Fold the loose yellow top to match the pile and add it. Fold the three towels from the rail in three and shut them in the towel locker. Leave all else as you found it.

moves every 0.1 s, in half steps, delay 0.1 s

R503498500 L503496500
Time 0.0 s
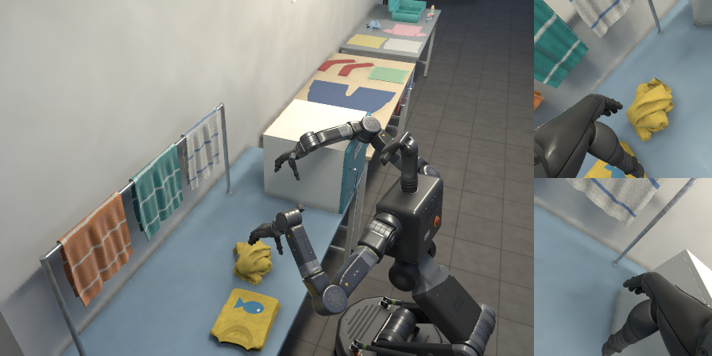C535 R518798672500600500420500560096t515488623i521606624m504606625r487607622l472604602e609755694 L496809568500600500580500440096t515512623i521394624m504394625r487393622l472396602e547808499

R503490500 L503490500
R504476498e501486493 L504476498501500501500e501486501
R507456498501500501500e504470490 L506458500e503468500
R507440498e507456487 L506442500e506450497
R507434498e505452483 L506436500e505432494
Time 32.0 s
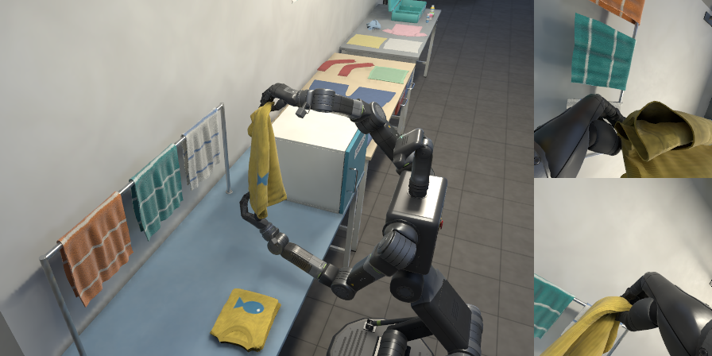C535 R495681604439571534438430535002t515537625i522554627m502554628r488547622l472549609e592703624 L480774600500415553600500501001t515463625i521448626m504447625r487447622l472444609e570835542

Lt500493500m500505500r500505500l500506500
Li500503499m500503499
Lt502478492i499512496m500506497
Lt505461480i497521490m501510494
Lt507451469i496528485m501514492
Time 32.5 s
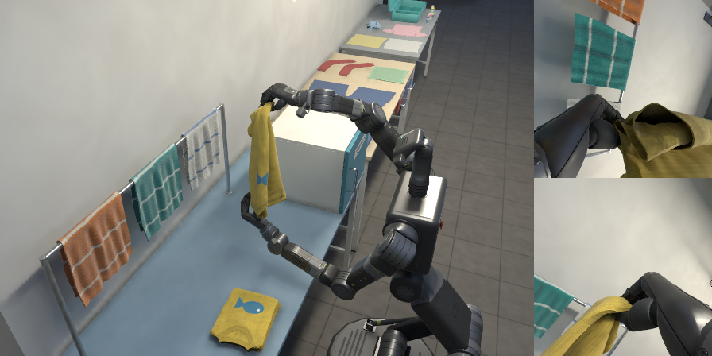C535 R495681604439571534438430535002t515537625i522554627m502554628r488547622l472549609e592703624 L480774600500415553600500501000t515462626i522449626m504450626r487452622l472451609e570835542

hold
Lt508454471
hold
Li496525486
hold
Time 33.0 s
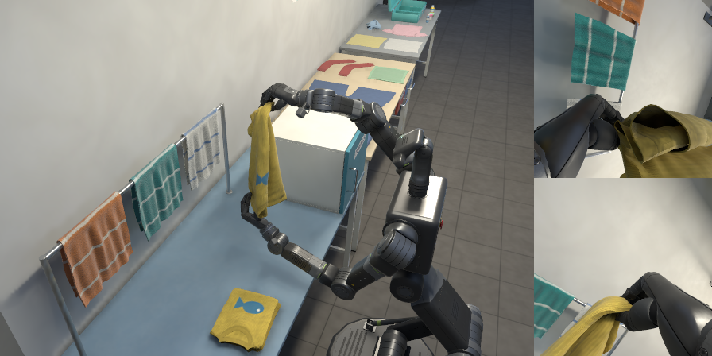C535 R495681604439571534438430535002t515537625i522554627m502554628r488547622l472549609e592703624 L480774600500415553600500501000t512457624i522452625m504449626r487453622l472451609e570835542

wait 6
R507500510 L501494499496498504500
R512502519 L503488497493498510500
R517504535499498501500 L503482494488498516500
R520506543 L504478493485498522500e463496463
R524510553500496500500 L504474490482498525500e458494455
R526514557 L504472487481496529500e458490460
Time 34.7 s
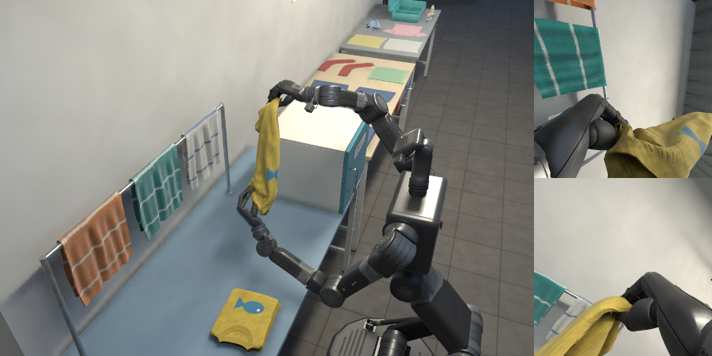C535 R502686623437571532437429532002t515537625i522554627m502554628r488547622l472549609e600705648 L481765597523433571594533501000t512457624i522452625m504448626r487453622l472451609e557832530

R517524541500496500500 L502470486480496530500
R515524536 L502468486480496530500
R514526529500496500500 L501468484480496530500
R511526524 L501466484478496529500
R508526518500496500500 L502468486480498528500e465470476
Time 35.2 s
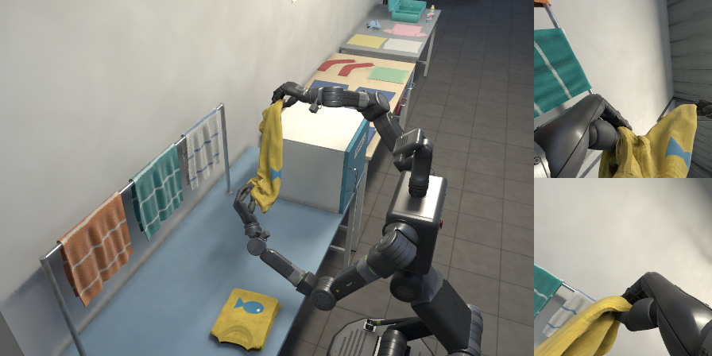C535 R505692632436571530436429530002t515537625i522554627m502554628r488547622l472549609e605710660 L481759595534453581584555496000t512457624i522452625m504448627r487453622l472451609e547826522

R505528515 L501468487477496525500e465468473
R505532513499496499500 L500466486475496523500
R505536513498496496500 L501466484472494524500
R505538510 L502466483472496524500
R505542510500496497500 L502466483472494524500
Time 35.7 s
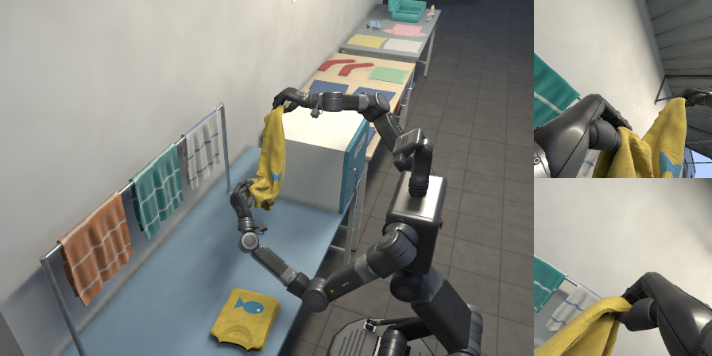C535 R506701636436572528434430529002t515537625i522554627m502554628r488547622l472549609e607715667 L481752591539481590570570485000t512456624i522452625m504447627r487453622l472451609e537816511

R502546510499496499500 L501466482472494524500
R502550513497496497500 L501466484472494524500
R502550510498498496500 L501466484472496524500
R502552510498498496500 L499466483471496522500
R502552507500496497500 L499466483472494521500
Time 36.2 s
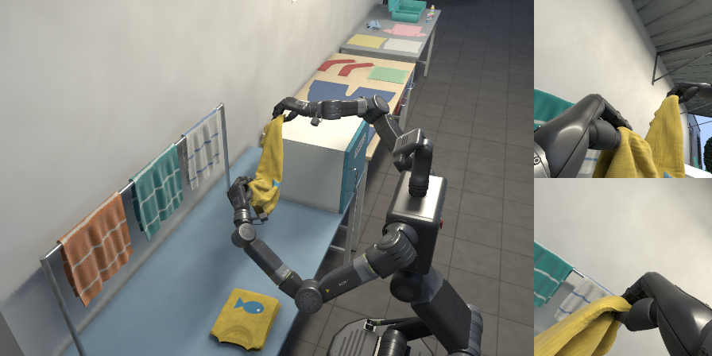C535 R506712638437573525432432528002t515537625i522554627m502554628r488547622l472549609e608719672 L480747588537506593558577472000t512456624i522452625m504447627r487453622l472451609e531806503

R502552507499496499500 L499466483474494522500
R503550506499496499500 L501466484472494524500
R503550506498498496500 L501466484472496524500e481434474
R503548506498496496500 L499464483472496524500
R502546504 L498466484474494522500
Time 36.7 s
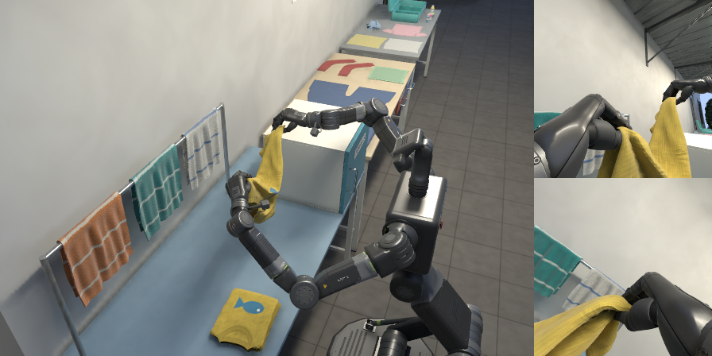C535 R506725640438575523430434526002t515537625i522554627m502554628r488547622l472549609e608725676 L479740584529533590545578456000t512456624i522451625m504447627r487453622l472451609e525792496

R503544503500496497500 L498466484475492521500
R503542500500496497500 L500468486475484515500
R503540497498494496500 L501468484479476511500
R501538496497494497500 L501468484483470506500
R501538493500494497500 L501468484482470505500
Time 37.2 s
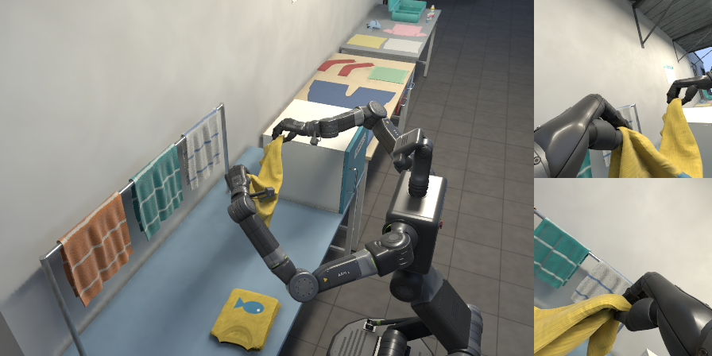C535 R505737640440577520427436524002t515536625i522554627m502554628r488547622l472549609e608731680 L478733579512556582540573445000t512456624i522451625m504447627r487453622l472451609e523777488

R501538490500494497500 L501468484482470505500
R501538487500492497500 L501470487482470505500
R501536487499494499500 L501472487482470505500
R501536484500494497500 L501470487482470505500
R501534482498494496500 L500470486482468505500
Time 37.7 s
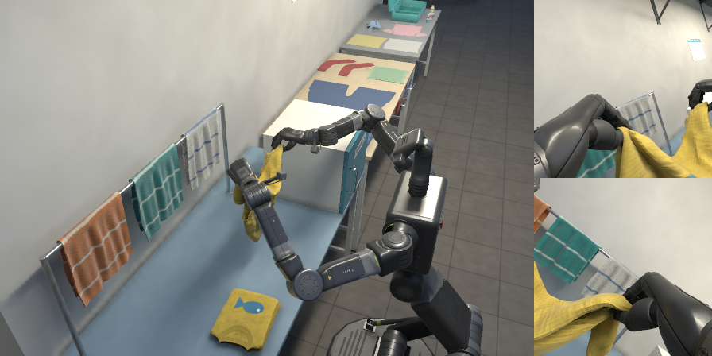C535 R505746637440578517424438521002t515536625i522554627m502554628r488547622l472549609e608734681 L476728576492566574550567446000t512456624i522451625m504447627r487453622l472451609e524768483

R501534479498492496500 L500470486482468505500t509458473
R501534476 L500470486482470505500
R499534475499494499500 L498470487482470505500
R499532475500494497500 L500470489480470506500
R499532475500492497500 L500470489482470505500
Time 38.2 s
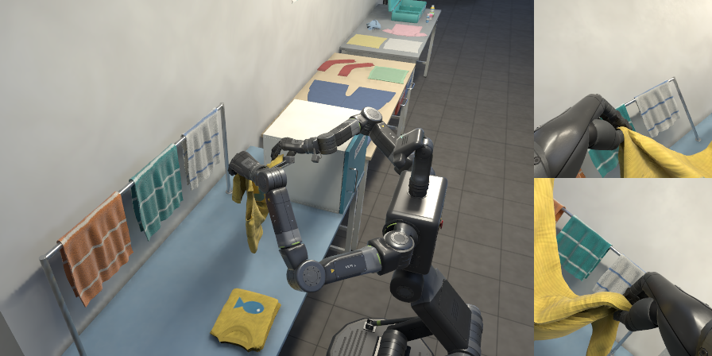C535 R504756631442580513422440517002t516536625i522554627m502553628r488547622l472549609e604738681 L474721571471577557562561451000t512455624i522450625m504447627r487453622l472451609e525756483

R501530473500494497500 L500472489483472506500
R502526474499494499500 L500474489485474505500e503460511
R501518479499496499500e491500495 L500480492487480505500
R502512486499496499500 L501484493492484503500
R503504491 L503490497
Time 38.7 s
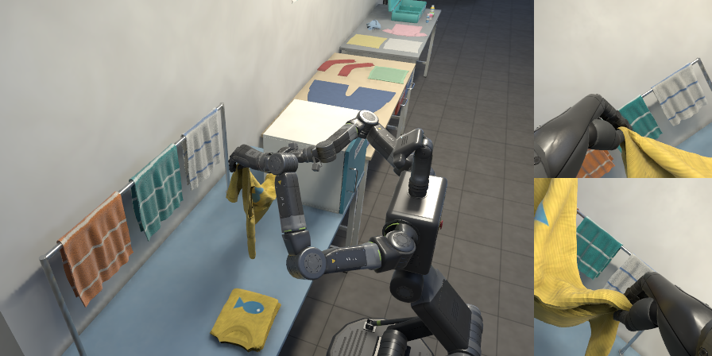C535 R504762625443581510420442514002t516536625i522554627m502553628r488547622l472549609e601740680 L473716568458581541569558457000t512455623i522450625m504447627r487453622l472451609e525748485

hold
hold
R501498501
hold
hold
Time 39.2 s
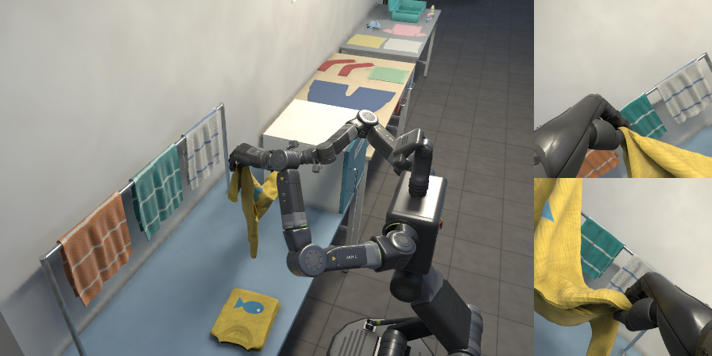C535 R504763624443582509419442513002t516536625i522554627m502553628r488547622l472549609e601740679 L473715567456581538570557458000t512455623i522450626m504447627r487453622l472451609e525747486

hold
R501502496
R500508492t505543478i497474488m503483491r500501500l500501500
R497518486500498500500t501522491i498489495m502494495r499507500l499505500
R494522483500496500500t500509498i499496498m502497497r500505500l500505500
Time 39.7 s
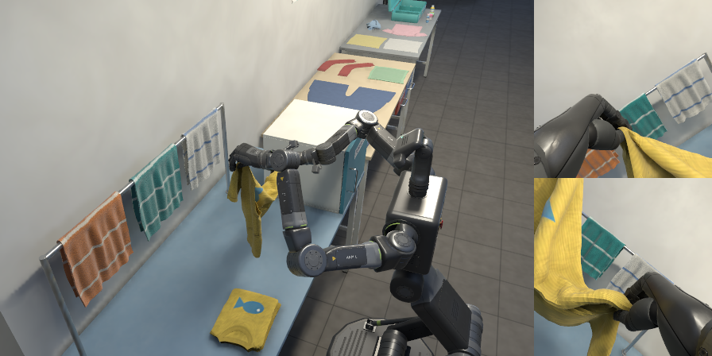C535 R503764624443582509419442513002t516536625i522554627m502553628r488547622l472549609e600740679 L473715567456581538570557458000t512455623i522450625m504447627r487453622l472451609e525747486

R492526479500494500500t499500499i500503499m501505498r500508500l500510500
R492526479t499504499i500498498m501499497r500502500l501503500
R494524480500496500500t499499498i500503497m501504497r500507500l500506500
R495524482500496500500t499501498i500500498m500502498r500503500l501502500
R495520485500494500500t499495498i500506498m500508498r500508500l500507500
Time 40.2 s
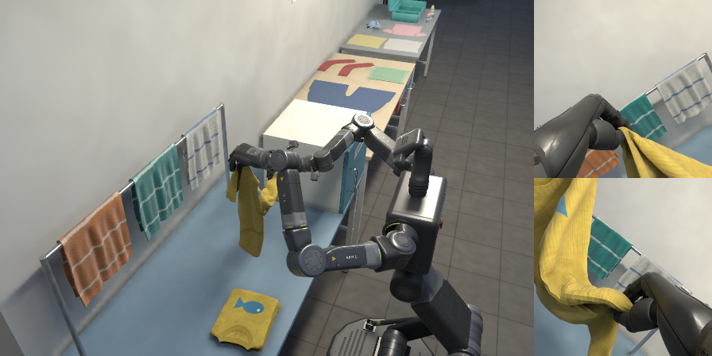C535 R501770619443582507419443510007t515536625i521557625m504557625r487555622l472558609e596743677 L473715567456581538570557458000t512455623i522450625m504447627r487453622l472451609e525747486

R497520486500494500500t500496499m500505500r500504500l500504500
R500516492500494500500t500490499i500510500m500508501r500509500l500508500
R501514496t501494501i500506502m500504502r500506500l500506500
R503508500501496501500t500491501i500508502m500508501r500510500l500510500
R504508498t500495501i500504501m500505500r500506500l500506500
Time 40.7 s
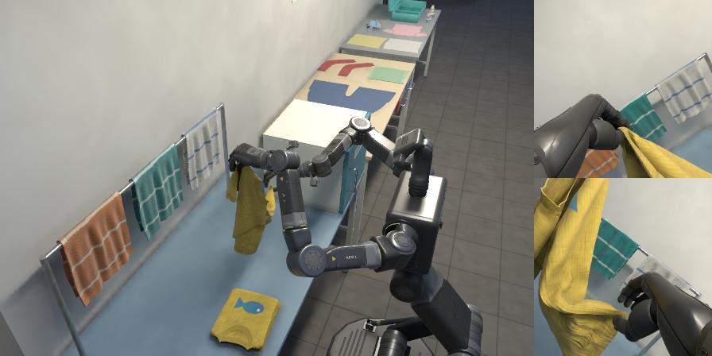C535 R500775616443582505418443507025t515527623i521568624m504567625r487566622l472568609e595746676 L473715567456581538570557458000t512455623i522450625m504447627r487453622l472451609e525747486

R507506498500496503500t500491500i500508500m500509500r500509500l500509500
R510506498t500498500i500501500m500502500r500501500l500502500
R511504500499496501500t500494500i500505500m500505500r500505500l500506500
R513504498499496501500t500498500i500502500m500502500r500502500l500502500
R514504500499492504500t500492500i500508500m500508500r500508500l501507500
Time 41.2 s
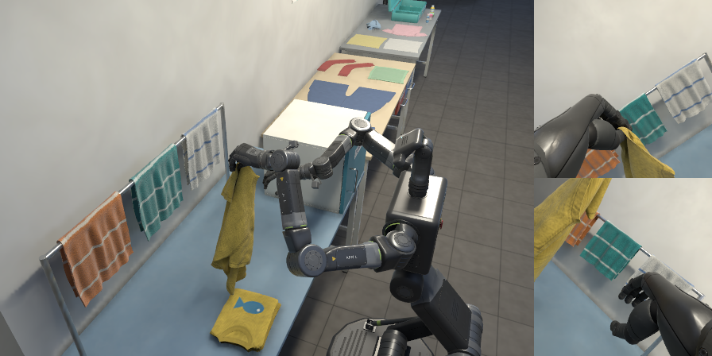C535 R501777615442581503419442504041t515519624i521574625m504575625r487575622l472577610e595748677 L473715567456581538570557458000t512455623i522450625m504447627r487453622l472451609e525747486

R518506498499486507500t500498500i500502500m500502500r500502500l500502500
R528510499499478513500t500494500i500506500m500506500r500506500l500506500
R538512500498472514500t500498500i500502500m500502500r500502500l500502499
R551514501496468516500t500495500i500504500m500504500r500505500l500504499e561596549
R560514504496466516500t501498500m500501500r500502500l500501500e571640544
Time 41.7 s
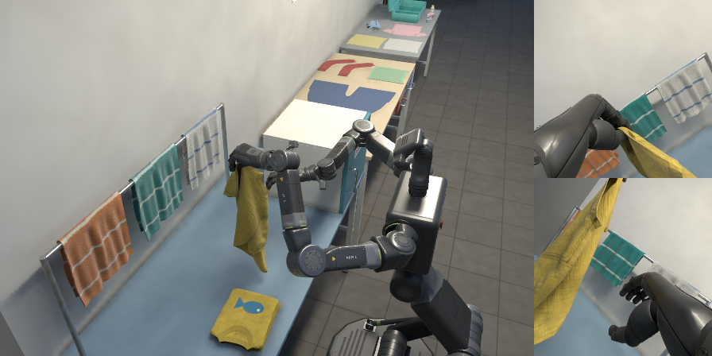C535 R505780614436577494423436494056t514512624i521582625m504582625r487583622l472585610e602753683 L473715567456581538570557458000t512455623i522450625m504447627r487453622l472451609e525747486

R564516508498470517500t501497500i500503500m500503500r500503500l500502500e576644536
R502498504500498500500l500501500 L502500513
Rt500499500
hold
R503484497500500503500
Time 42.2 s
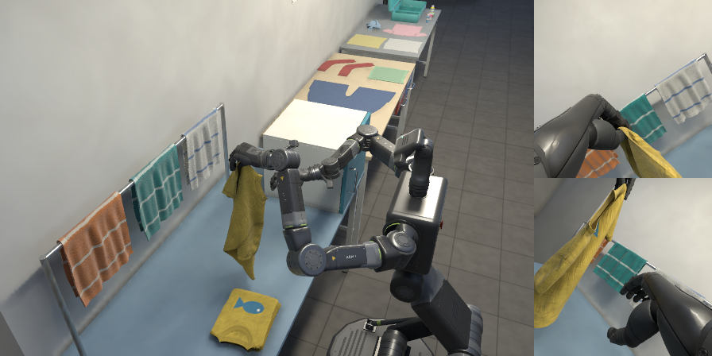C535 R509779614434574488427433488062t515509624i521585625m504586625r487586622l472587609e606761687 L473715568456581538570557458000t512455623i522450625m504447627r487453622l472451609e525747486

hold
hold
hold
hold
hold
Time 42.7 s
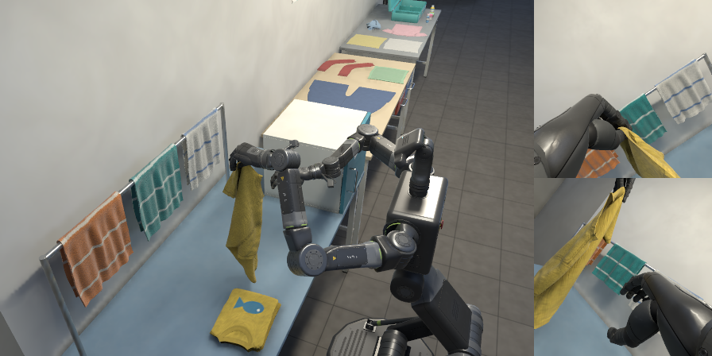C535 R509777614433573488428432488062t515509624i521585625m504586625r487586622l472588609e606761687 L473715568456581538570558458000t512455623i522450625m504447627r487453622l472451609e525747486

hold
hold
hold
hold
hold
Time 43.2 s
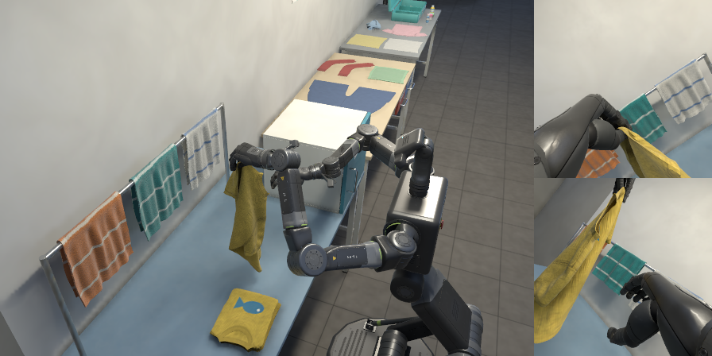C535 R509777614433573488428432488062t515509624i521585625m504586625r487586622l472588609e606761687 L473715568456581538570558458000t512455623i522450625m504447627r487453622l472451609e525747486

hold
hold
hold
hold
hold
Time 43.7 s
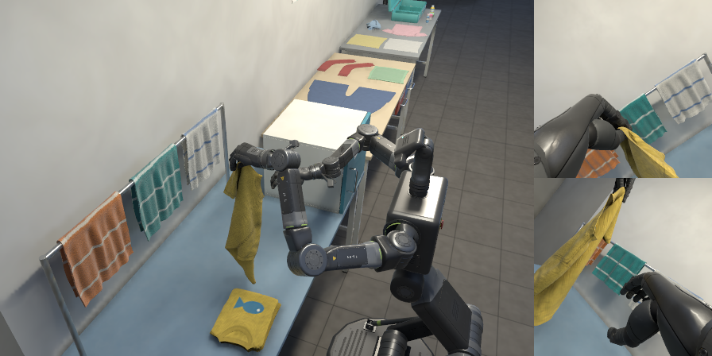C535 R509777614433573488428432488062t515509624i521585625m504586625r487586622l472588609e606761687 L473715568456581538570558458000t512455623i522450625m504447627r487453622l472451609e525747486

hold
hold
hold
hold
hold
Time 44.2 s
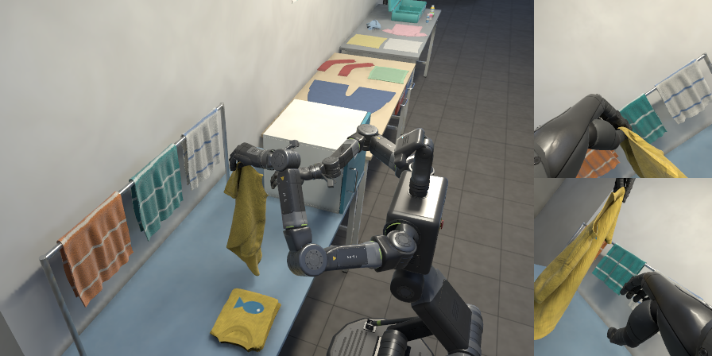C535 R509777614433573488428432488062t515509624i521585625m504586625r487586622l472588609e606761687 L473715568456581538570558458000t512455623i522450625m504447627r487453622l472451609e525747486

hold
hold
hold
hold
hold
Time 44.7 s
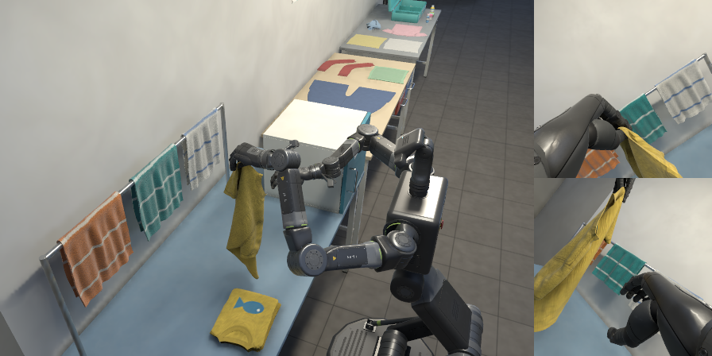C535 R509777614433573488428432488062t515509624i521585625m504586625r487586622l472588609e606761687 L473715568456581538570558458000t512455623i522450625m504447627r487453622l472451609e525747486

hold
hold
hold
hold
hold
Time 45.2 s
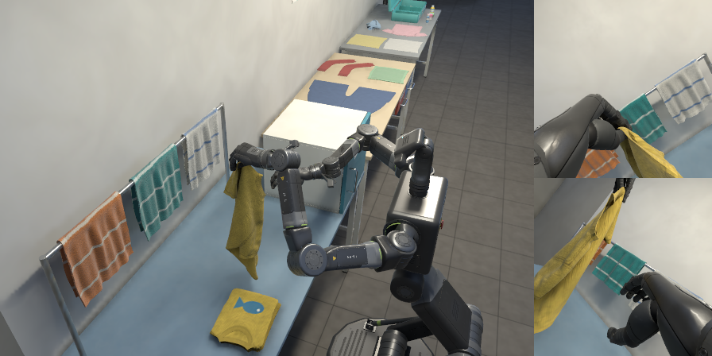C535 R509777614433573488428432488062t515509624i521585625m504586625r487586622l472588609e606761687 L473715568456581538570558458000t512455623i522450625m504447627r487453622l472451609e525747486

hold
hold
hold
hold
hold
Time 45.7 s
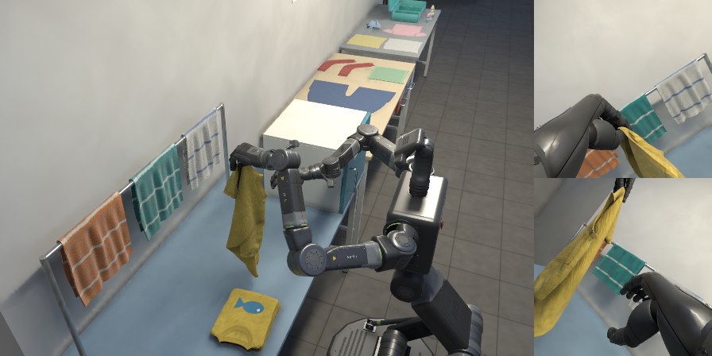C535 R509777614433573488428432488062t515509624i521585625m504586625r487586622l472588609e606761687 L473715568456581538570558458000t512455623i522450626m504447627r487453622l472451609e525747486

hold
hold
hold
hold
hold
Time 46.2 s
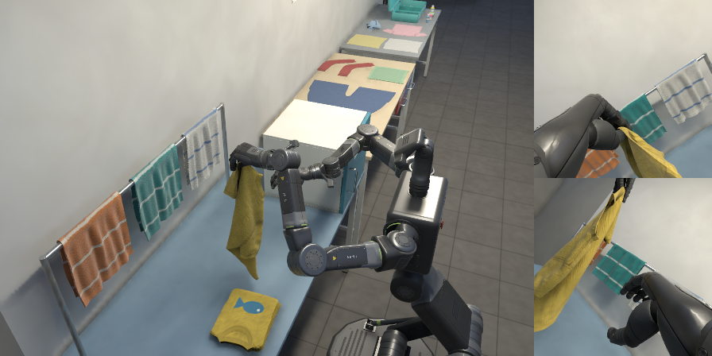C535 R509777614433573488428432488062t515509624i521585625m504586625r487586622l472588609e606761687 L473715568456581538570558458000t512455623i522450625m504447627r487453622l472451609e525747486

hold
hold
hold
hold
hold
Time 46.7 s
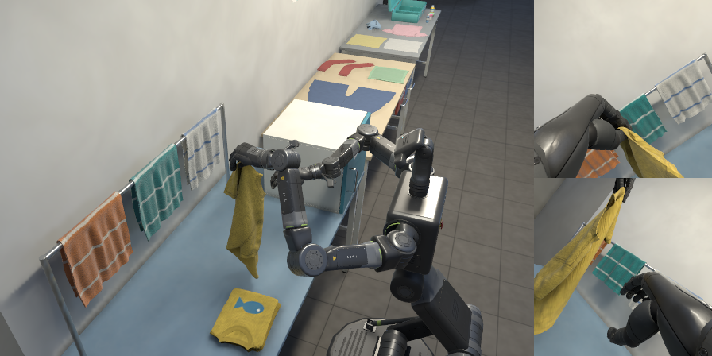C535 R509777614433573488428432488062t515509624i521585625m504586625r487586622l472588609e606761687 L473715568456581538570558458000t512455623i522450625m504447627r487453622l472451609e525747486

hold
hold
hold
hold
hold
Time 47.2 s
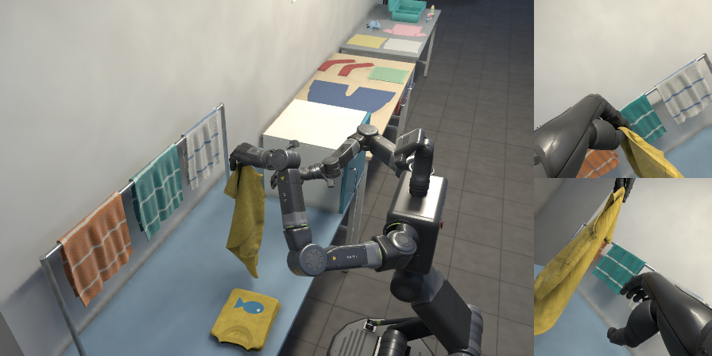C535 R509777614433573488428432488062t515509624i521585625m504586625r487586622l472588609e606761687 L473715568456581538570558458000t512455623i522450625m504447627r487453622l472451609e525747486

hold
hold
hold
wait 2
R501496499 L501494499
R501482499e500514497 L503480500e492502520
